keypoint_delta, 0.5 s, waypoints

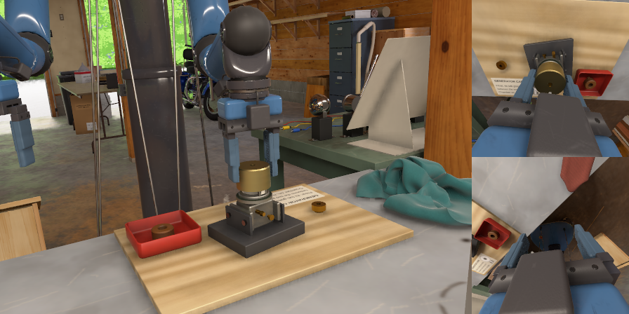R -397 153 646, 0 100 0, -99 0 11, 94. L 16 204 662, 0 100 0, -94 0 -33, 57. Base. Camera 334, -2 26 97, 100 6 0

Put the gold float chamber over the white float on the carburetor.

R500500500 L500515500505500503495500499 B500500500
